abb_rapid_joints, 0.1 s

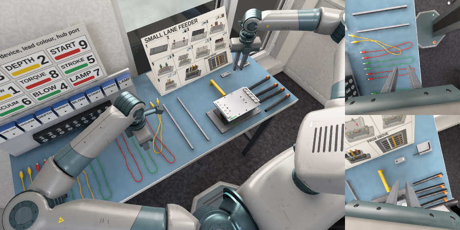R joints 114 50 -113 101 -76 83 76, 600 -323 1004, -1 0 -100, -48 -88 0, 22. L joints 106 58 -90 130 106 -95 -17, 450 277 1039, 0 0 -100, -100 0 0, 32. Torso joints 673. Base. Camera 96 315 1775, 47 -23 -85, -50 -87 -4
T_ROB_R: MoveAbsJ [113.8,50.1,-112.8,101.4,-75.7,83.3,76.2], vmax, fine, tool0;
T_ROB_R: g_MoveTo 21.7;
T_ROB_L: MoveAbsJ [106.4,58.2,-89.9,129.7,105.5,-95.1,-17.4], vmax, fine, tool0;
T_ROB_L: g_MoveTo 31.8;
Set_torso [673.1];
Set_base [0.0,0.0,0.0];

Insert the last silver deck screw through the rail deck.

T_ROB_R: MoveAbsJ [110.7,48.4,-111.5,93.3,-76.7,83.5,56.4], vmax, fine, tool0;
Set_base [0.1,0.0,0.0];
